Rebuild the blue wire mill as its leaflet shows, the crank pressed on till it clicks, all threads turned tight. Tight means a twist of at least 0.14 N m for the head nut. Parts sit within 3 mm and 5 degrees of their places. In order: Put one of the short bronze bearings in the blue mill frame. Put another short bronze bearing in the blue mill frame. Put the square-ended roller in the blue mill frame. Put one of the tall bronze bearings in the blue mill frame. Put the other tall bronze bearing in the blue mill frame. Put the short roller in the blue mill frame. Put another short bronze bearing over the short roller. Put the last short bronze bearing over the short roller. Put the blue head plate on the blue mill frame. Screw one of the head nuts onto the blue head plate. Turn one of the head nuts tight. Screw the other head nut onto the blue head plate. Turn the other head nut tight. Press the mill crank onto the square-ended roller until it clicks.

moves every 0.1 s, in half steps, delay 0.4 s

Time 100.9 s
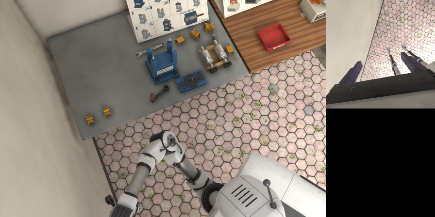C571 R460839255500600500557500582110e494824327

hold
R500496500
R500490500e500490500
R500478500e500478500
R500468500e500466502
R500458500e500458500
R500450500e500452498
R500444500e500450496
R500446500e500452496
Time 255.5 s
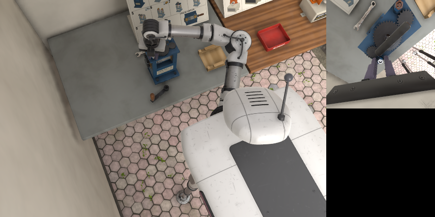C571 R482841433500600500600500505020e571798425

R500502500500468500500
R500500500
hold
hold
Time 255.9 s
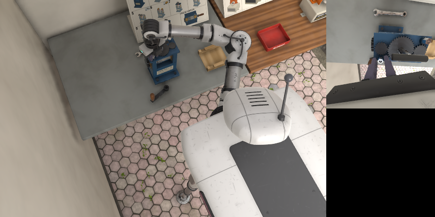C571 R482841433500600500572500569020e571798425

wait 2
R500500500500550500500
R500500500500598500500
R500500500500622500500
R500500500500622500500
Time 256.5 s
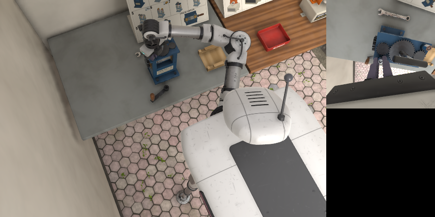C571 R482841433500600500568500573011e571799426

R500500500500624500500
R502500500500624498500
R502500500500624498500
R502500500500624498500e501476492
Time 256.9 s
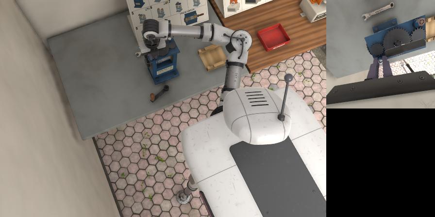C571 R482841433500600500598500518011e571796425

R502500500500624498500e498488496
R502500500500624498500e498492498
R502500500500624498500e498502502
R502500498500624498500
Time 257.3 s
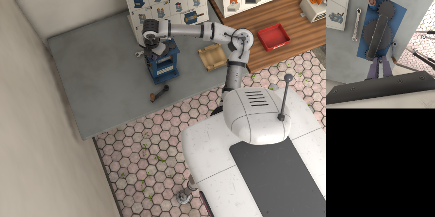C571 R482841433500600499569500428011e572788422

R502500498500624498500e498506502
R502500498498624498500
R502500498498624498500e498508504
R502500498500624498500e498502502
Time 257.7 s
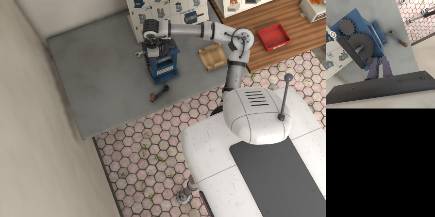C571 R482841433499600500490500401011e572787422

R502500498498624498500e500504502
R502500498498624498500e498500500
R502500498500624498500e498494498
R502500498500622498500e500506502
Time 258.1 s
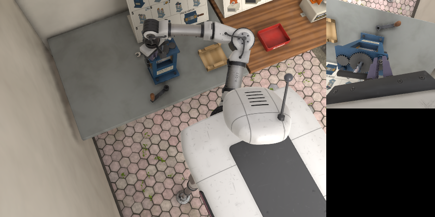C571 R482841434499600500424499435011e572787422

R500500498500622498500
R500500498500624498500e498498500
R500500498500624500500e500500500
R500500498500616500510
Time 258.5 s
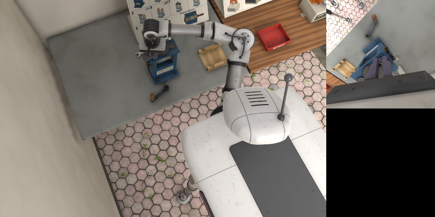C571 R482841434499600500401499517011e572787422

R500500498498576500509
hold
hold
R500500500500500500500
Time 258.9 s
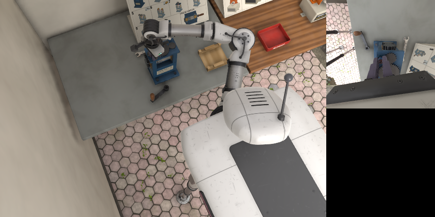C571 R482841433499600500457499590011e572786421

hold
hold
hold
R500500500500452500500
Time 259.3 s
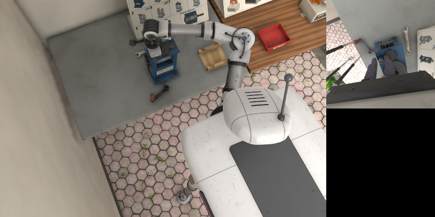C571 R482841433499600500470500595020e572785421

R500500500500402500500
R500500500500378500500e498542516
R500500502500376500500
R500500500500376500500
R500500500500376500500
R500500500500376500500
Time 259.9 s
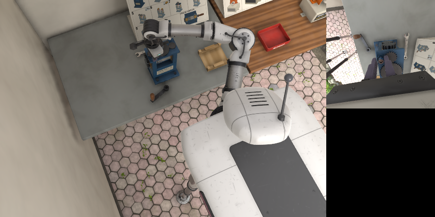C571 R482841433499600500433500574020e572790423

R500500500500376500500
R500500500500376500500e498508502
R498500500498376502500
R500500500498376500500e498506502
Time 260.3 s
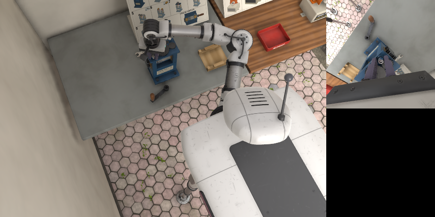C571 R482841433500600500400500497020e571796425

R500500500500376500500e500490498
R500500500500376500500
R500500498500376502500e500502500
R500500500498376502500e502496498
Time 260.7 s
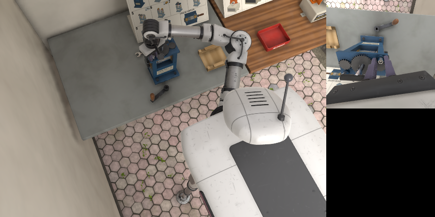C571 R482841433500600499430500429020e571798425

R502500500500376500500
R500500500500376500500e500506502
R498502500500376502500e502494498
R500500500500376500500
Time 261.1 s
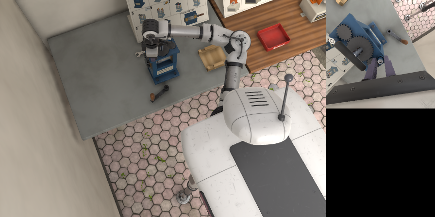C571 R482841433500600499510499400020e571799426

R502498500500376500500
R500500500498376500500e500500500
R500500502498376500500
R500500500500376500500e502502500
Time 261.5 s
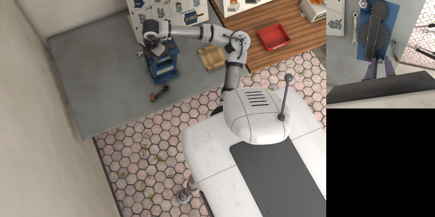C571 R482841433500600500582500443020e571798425

R500500498500384502479e504490496
R500500500500424500500
R500498500500468500500
R500500500
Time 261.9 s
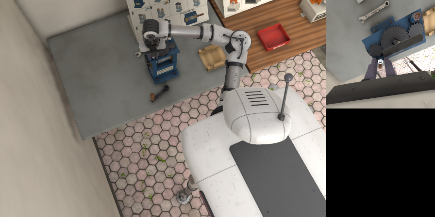C571 R482841433500600500593500537020e571799426

hold
hold
hold
hold
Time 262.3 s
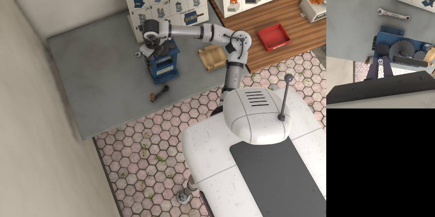C571 R482841433500600500568500574012e571797425

R500500500500548500500
R500500500500598500500
R500500500500624500500
R500502500500624500500e501462488
R500502500500624498500
R500502500500624498500
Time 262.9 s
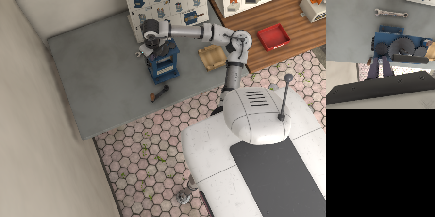C571 R482841433500600500587500549011e571795424

R502502500500624498500e500494498
R502502500500624498500
R502502500500624498500e498508504
R502502500500624498500
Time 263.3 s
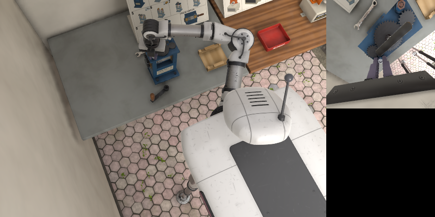C571 R482841433500600500593500464011e572787422

R502502500500624498500e498500500
R502502500500624498500e498500500
R502502498498624498500e498500500
R502502498498624498500e500504502
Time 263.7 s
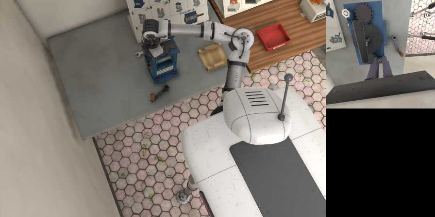C571 R481841433499600500543500410011e572787422

R502502498498624498500e500498500
R502502498498624498500e500508504
R502502498498624498500e500500500
R502502498498624498500e500506502
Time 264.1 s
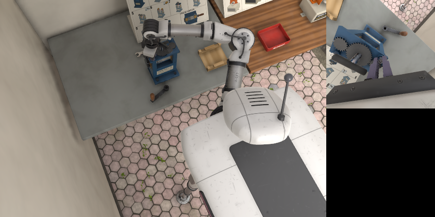C571 R481841434499600500448499414011e572787422

R502502498498624498500e500502500
R500502498498624498500e500510504
R500502498498624498500e500506502
R500502498500624500500
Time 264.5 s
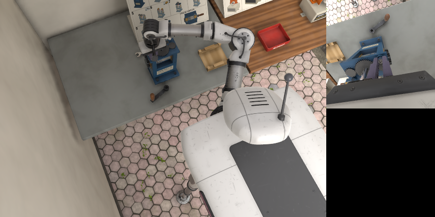C571 R482841434499600500403499474011e572787422

R500502498500624500500e499474490
R500502498500616500510e500498500
R500502498500576500509
hold
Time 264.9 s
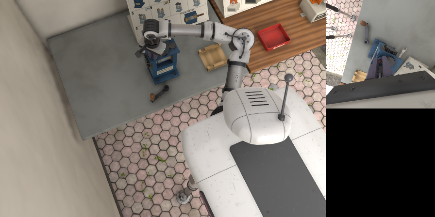C571 R482841434499600500425500566011e572787422

hold
hold
hold
R500498500500500500500
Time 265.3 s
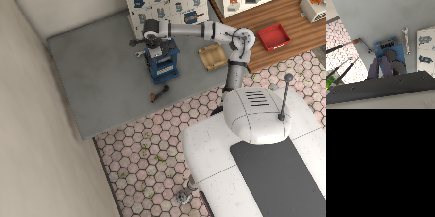C571 R482841433499600500471500596012e572786421

hold
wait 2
R500500500500452500500
R500500500500402500500e499538514
R500500502500378500500
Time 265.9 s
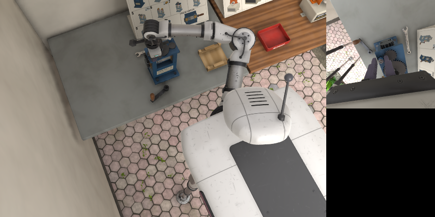C571 R482842433499600500471500596020e572786421

R500502502500376500500
R500500500500376500500
R498500498500376500500
R498500500500376500500
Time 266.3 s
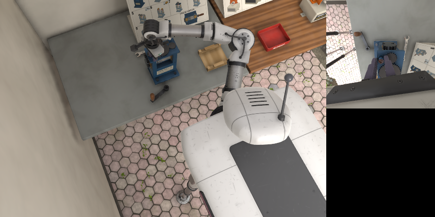C571 R482841433499600500426500567020e572792423

R500502500500376500500
R500500500500376500500e502502500
R500500500500376500500
R500500500500376500500e498498500
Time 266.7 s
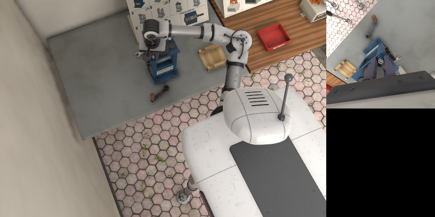C571 R482841433500600500401500487020e571797425

R500500500498376500500e502494498
R500500500498376500500
R500500500500376502500e500508502
R500502500500376502500e504498498
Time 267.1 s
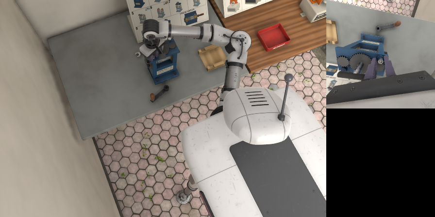C571 R482842433500600500447500415020e571799426

R502500500500376500500
R500498500500376500500e498498500
R498500500500376500500e500492498
R500500500500376500500
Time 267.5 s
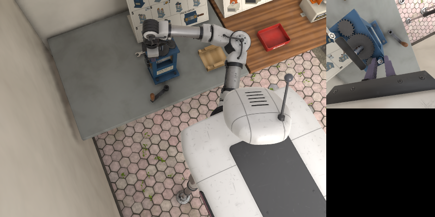C571 R482842433500600500520500402020e571799426

R500500500498376500500e500508502
R500500500498376500500e500498500
R500500500500376500500
R500500500500376500500e502510502
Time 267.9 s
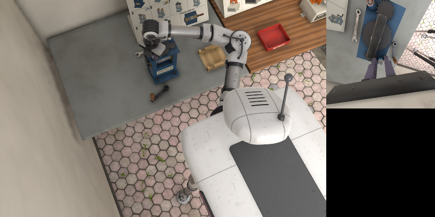C571 R482842433500600500593500462020e571798425

R500500500500384500479e502494498
R500500500500424500500
R502500500500468500500e502488496
hold
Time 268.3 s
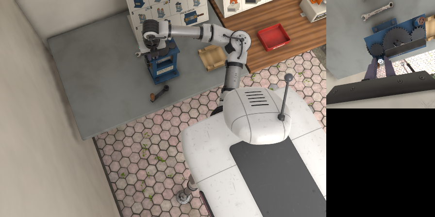C571 R482841433500600500593500537020e571798425

R500500500
hold
hold
hold
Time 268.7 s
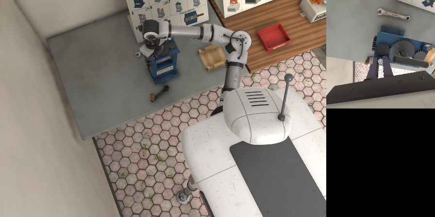C571 R482842433500600500568500574012e571797425

R500500500500550500500
R500500500500598500500
R500500500500624500500
R500500500500624500500
R500500500500624500500
R500500500500624498500
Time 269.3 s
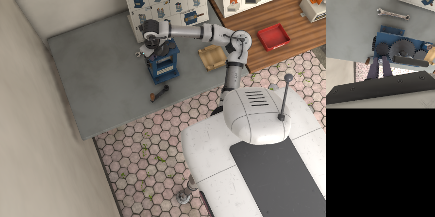C571 R482842433500600500582500557011e571795424

R500500500500626498500e498484496
R502500500500626498500
R502500500500624498500e498502502
R502500500500624498500e498502500
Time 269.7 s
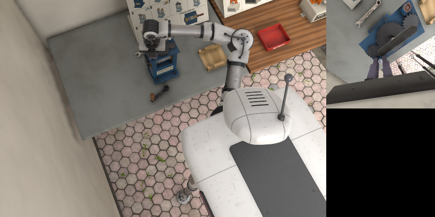C571 R482842433500600500597500474011e572788422

R502500500500624498500e498504502
R502500500500626498500e498504502
R502500498500626498500
R502500498498624498500e498500500
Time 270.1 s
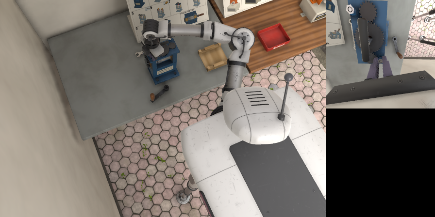C571 R482842433500600500551500414011e572787422

R502500498498624498500e498498500
R502500498498624498500e500512504
R502500498498626498500e500500500
R502500498498622498500e500500500
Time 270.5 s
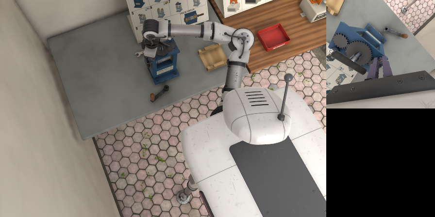C571 R482842434499600500456500410011e572787422

R500500498500600498500e500508504
R500500498500574498500
R500500498500556498500
R500500498500548500500
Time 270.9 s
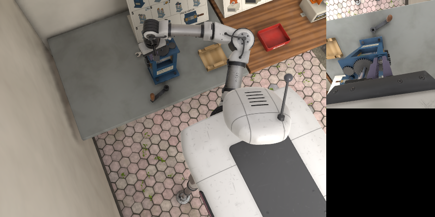C571 R482842434499600500406499466011e572788422

R500500498498540500500
R500500498498532500500
R500500498500518500500
R500500498500508500500
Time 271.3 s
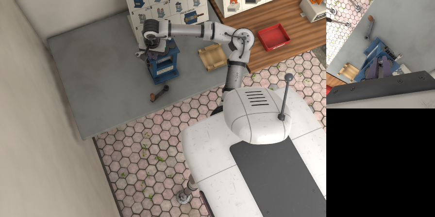C571 R482842434499600500403499523011e572788422

hold
hold
R500500498498502500510
R500500498498500500509
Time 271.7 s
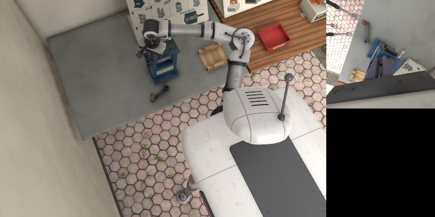C571 R482842434499600500410500544011e572786421

hold
R500500498500500500500
hold
hold
R500486498498500500526
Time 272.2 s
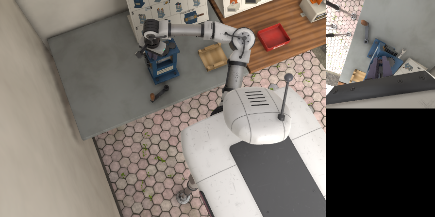C571 R482842434499600499410500544016e572786421

R505458494496500502500e504510502
R519452468485514509500e534532503
R543474428466536523500e585552492
R554518405453554534500e629568474
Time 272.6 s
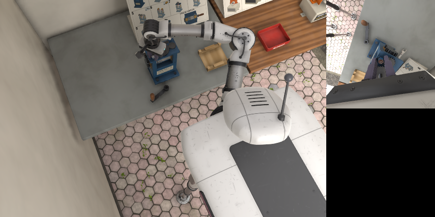C571 R482842433499600500411500545020e572785421

R549562408450560543500e651590455
R536592423451560547500e649620440
R526602440457558550500e642646422
R515600465470544539500
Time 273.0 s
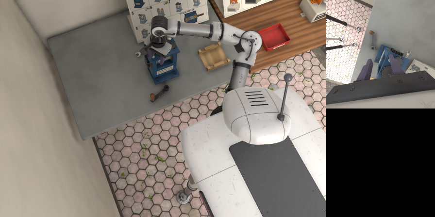C571 R487835424488598485419499558046e580790421

R509598495486522523500
R504598520
R503598532e496558496
R503590528
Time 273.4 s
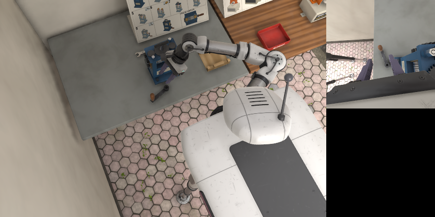C571 R494853410449580469449500586046e609813410

R502576518
R501554508
R502526504
hold
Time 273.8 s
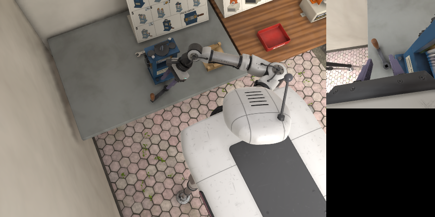C571 R495875415443576469453501589046e615832404

hold
hold
R500522500500502500500
R502544502
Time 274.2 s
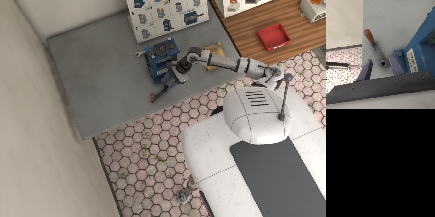C571 R496882416443576469454501589046e615835403

R502554502
R500546502
R500530500
hold
